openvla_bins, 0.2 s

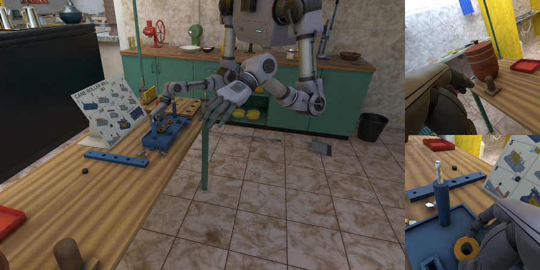R -221 -31 1277, 21 97 8, -95 22 -23, 20, tips 14 21 124, 22 68 125, 5 44 63, -12 43 56, -28 41 51. L 34 -50 762, -42 82 38, 56 -10 82, 96, tips 15 12 123, 26 -105 124, 5 -106 125, -16 -106 122, -40 -102 103. Base. Camera 645, 1 -88 -48

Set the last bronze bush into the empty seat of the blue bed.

128 131 130 128 128 128 12 128 128 128 128 128 128 128 128 128 128 128 128 128 128 128 128 128 128 128 128 128 255 128 128 128 128 128 128 128 128 128 128 128 128 128 128 128 128 128 128
